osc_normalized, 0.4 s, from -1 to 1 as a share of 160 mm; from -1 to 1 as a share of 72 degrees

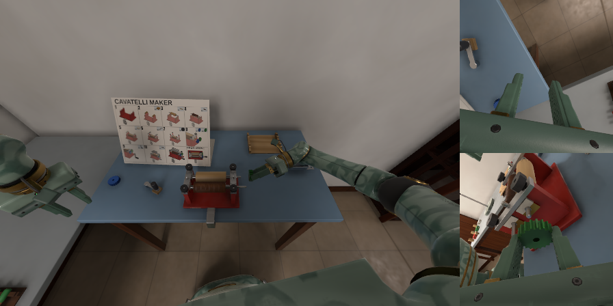R 461 -172 80, -10 94 -33, 76 -14 -63, 39. L 386 351 197, 0 -1 -100, -62 79 -1, 36. Base. Camera 144 -15 591, 66 -13 -74, -19 -98 0

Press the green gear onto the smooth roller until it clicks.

[-0.003, 0.047, 0.005, 0.000, 0.000, 0.000, 0.97, 0.000, 0.000, 0.000, 0.000, 0.000, 0.000, 0.35, 0.000, 0.000, 0.000]
